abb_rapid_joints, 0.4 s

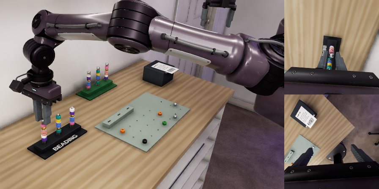R joints 139 23 -136 77 -80 47 155, 555 -229 1209, 0 0 -100, -43 -90 0, 110. L joints 112 53 -139 55 -71 28 -157, 529 549 996, 0 0 -100, 93 36 0, 22. Torso joints 785. Base. Camera -205 831 1509, 65 -59 -47, -62 -77 11
T_ROB_R: MoveAbsJ [138.7,23.1,-136.2,77.2,-80.3,47.2,154.8], vmax, fine, tool0;
T_ROB_R: g_MoveTo 110.0;
T_ROB_L: MoveAbsJ [112.4,53.1,-139.1,55.4,-71.3,28.0,-157.4], vmax, fine, tool0;
T_ROB_L: g_MoveTo 22.1;
Set_torso [785.4];
Set_base [0.0,0.0,0.0];

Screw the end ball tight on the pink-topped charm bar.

T_ROB_L: MoveAbsJ [112.0,53.1,-138.5,55.0,-71.7,27.9,-155.2], vmax, fine, tool0;
T_ROB_L: g_MoveTo 29.1;
Set_base [0.0,-0.1,0.0];
